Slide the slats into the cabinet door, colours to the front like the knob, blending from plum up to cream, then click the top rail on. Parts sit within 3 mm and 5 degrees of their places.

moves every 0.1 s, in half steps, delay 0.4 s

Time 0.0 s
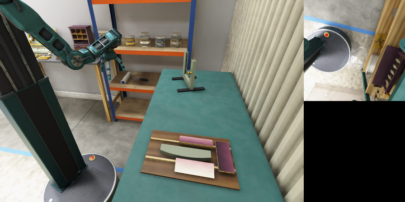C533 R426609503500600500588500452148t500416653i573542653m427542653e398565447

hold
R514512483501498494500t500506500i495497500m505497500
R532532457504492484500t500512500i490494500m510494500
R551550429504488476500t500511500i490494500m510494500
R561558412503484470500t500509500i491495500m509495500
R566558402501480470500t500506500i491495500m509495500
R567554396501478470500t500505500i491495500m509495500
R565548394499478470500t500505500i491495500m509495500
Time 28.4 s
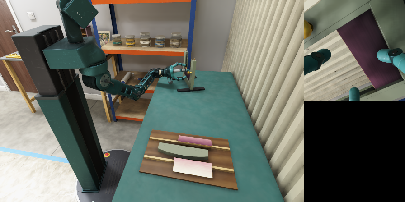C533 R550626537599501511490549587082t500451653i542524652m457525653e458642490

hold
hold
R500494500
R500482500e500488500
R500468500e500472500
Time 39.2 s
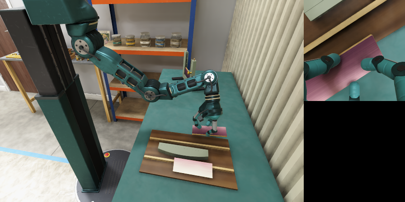C533 R555633403497599511476489596044t500466653i518510649m469518653e491598425

R539446614519514468500
R533446614519514470500
R530444616519514470500
R528442617521516470500
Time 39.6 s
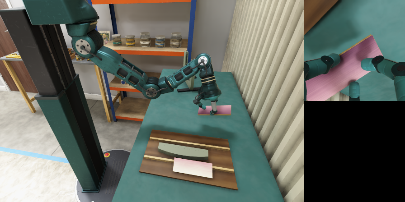C533 R564621426524595522485481597044t500466653i518510649m469518653e492598434

R524440617523516470500
R520438617523516472500
R514438616523518472500
R508438615525518472500
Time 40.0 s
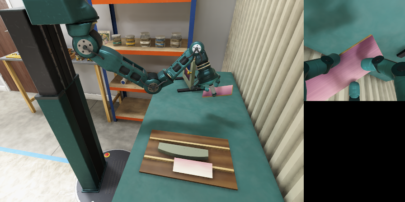C533 R572609451546583530490471595044t500466653i518510649m469518653e492597445

R502440619527516475500
R492440620527516475500
R482444621527516475500
R470452620529514475500
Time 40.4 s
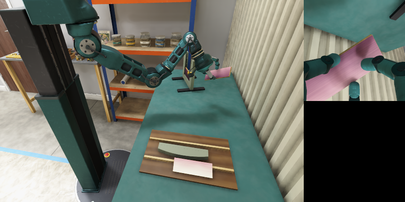C533 R576598472563569535494460591044t500466653i518510649m469518653e491595454

R462460621529512475500
R450472620528512477500
R442484619528512479500
R434502614530510479500
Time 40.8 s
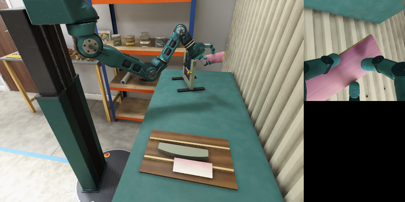C533 R574584500580546538495442581044t500466653i518510649m469518653e485593471

R431518608530506481500
R436534592530506483500
R448540573530506483500
R471542547528506485500
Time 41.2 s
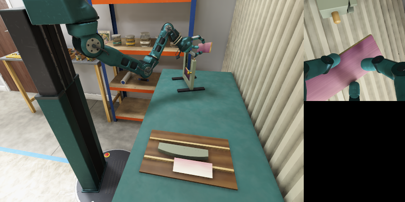C533 R565578521588528538492430571044t500466653i518510649m469518653e477595480

R491534525523504488500
R501520508513502493500
hold
hold
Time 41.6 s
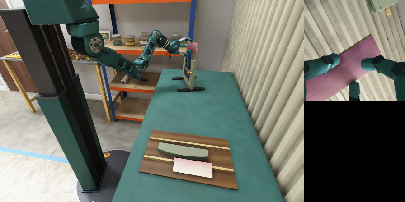C533 R552583541593508537485418555044t500466653i518510649m469518653e464601486

hold
hold
R502504498
R504508498502500500500
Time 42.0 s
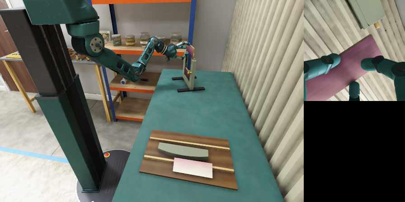C533 R551588544594499535481413546044t500466653i518510649m469518653e461604484

R504512498
R504510498500502498500
R502510498
R500510500500500500500
R500512500
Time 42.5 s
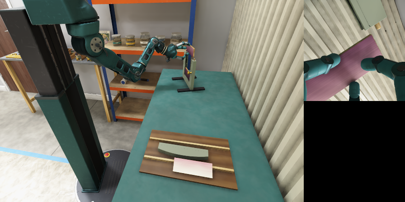C533 R552589544594499535482413546044t500466653i518510649m469518653e461604484

R500512500
R500512500
R500510500
R500508500
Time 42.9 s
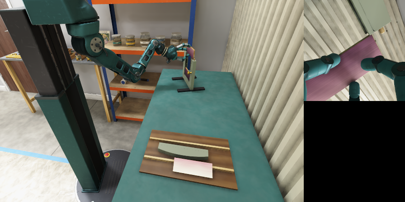C533 R552591544594498535481413546044t500466653i518510649m469518653e460605483

hold
hold
R502502500
R502518500
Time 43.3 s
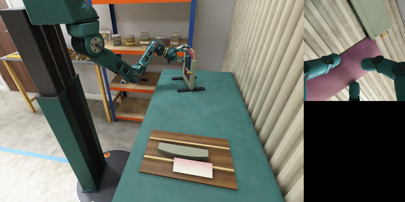C533 R552593544594498535481413546044t500466653i518510649m468518653e460606483

R500536500
R502552498
R500560500
R500562500
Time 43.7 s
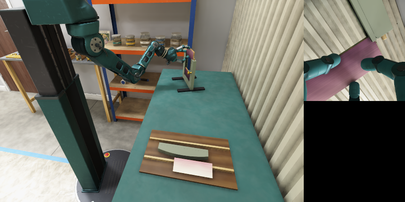C533 R552595544594498535482413546044t500466653i518510649m468518653e460606483

R502560500
R502550500
R500544498
R500534498
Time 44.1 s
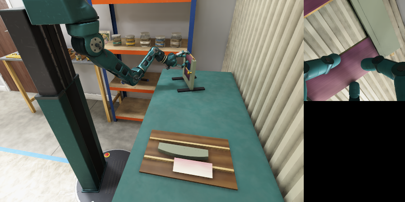C533 R552606544594498535482413546044t500466653i518510649m468518653e458609480

R500524500t500509497i501500500m513492495
R500512500t500504498i506504501m508496497
Rt500493500i516509503m497502499
Rt500486500i522513503m490506499
